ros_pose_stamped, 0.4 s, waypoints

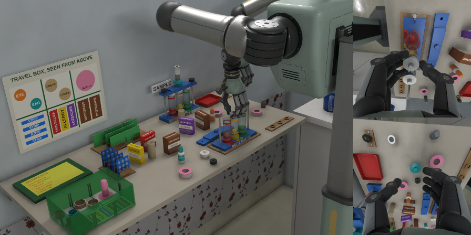R 566 -239 1039, 0 1 -100, -99 -13 0, 47, tips 0 -33 145, 23 31 146, 0 32 147, -23 31 147. L 390 -2 1033, -3 0 -100, 100 -1 -3, 32, tips 0 23 145, 23 -16 145, 0 -26 147, -23 -16 145. Base. Camera -643 1193 1759, 68 -59 -42, -68 -73 -6
right_pose: {position: {x: 0.5657, y: -0.2390, z: 1.0393}, orientation: {x: -0.750, y: 0.661, z: 0.001, w: 0.004}}
right_gripper: {position: 0.0472}
right_thumb: {thumb_x: 0.0000, thumb_y: -0.0331, thumb_z: 0.1451}
right_index: {index_x: 0.0230, index_y: 0.0310, index_z: 0.1465}
right_middle: {middle_x: 0.0000, middle_y: 0.0318, middle_z: 0.1468}
right_ring: {ring_x: -0.0230, ring_y: 0.0310, ring_z: 0.1465}
left_pose: {position: {x: 0.3901, y: -0.0022, z: 1.0331}, orientation: {x: -0.709, y: -0.705, z: 0.012, w: 0.011}}
left_gripper: {position: 0.0321}
left_thumb: {thumb_x: 0.0000, thumb_y: 0.0233, thumb_z: 0.1453}
left_index: {index_x: 0.0230, index_y: -0.0158, index_z: 0.1450}
left_middle: {middle_x: 0.0000, middle_y: -0.0264, middle_z: 0.1471}
left_ring: {ring_x: -0.0230, ring_y: -0.0156, ring_z: 0.1453}
base: {forward: 0.0000, left: 0.0000, turn_left: 0.000}

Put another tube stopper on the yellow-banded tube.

right_pose: {position: {x: 0.5656, y: -0.2389, z: 1.0394}, orientation: {x: -0.750, y: 0.661, z: 0.000, w: 0.003}}
right_gripper: {position: 0.0470}
right_thumb: {thumb_x: 0.0000, thumb_y: -0.0329, thumb_z: 0.1452}
right_index: {index_x: 0.0230, index_y: 0.0313, index_z: 0.1466}
right_ring: {ring_x: -0.0230, ring_y: 0.0313, ring_z: 0.1466}
left_pose: {position: {x: 0.3901, y: -0.0023, z: 1.0329}, orientation: {x: -0.709, y: -0.705, z: 0.012, w: 0.011}}
left_gripper: {position: 0.0436}
left_thumb: {thumb_x: 0.0000, thumb_y: 0.0310, thumb_z: 0.1453}
left_index: {index_x: 0.0230, index_y: -0.0249, index_z: 0.1456}
left_middle: {middle_x: 0.0000, middle_y: -0.0330, middle_z: 0.1471}
left_ring: {ring_x: -0.0230, ring_y: -0.0253, ring_z: 0.1458}
base: {forward: 0.0000, left: 0.0001, turn_left: 0.000}
